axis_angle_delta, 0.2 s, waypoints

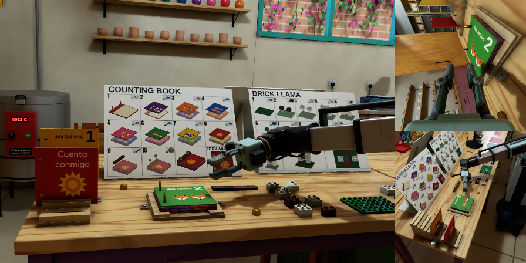R 606 -461 951, 91 34 -23, -21 -9 -97, 26. Camera 870 413 1202, -23 -96 -17, -97 23 5

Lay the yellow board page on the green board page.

position: 2.9 -0.6 1.4; rotation: -0.98 -0.14 0.14 11.5
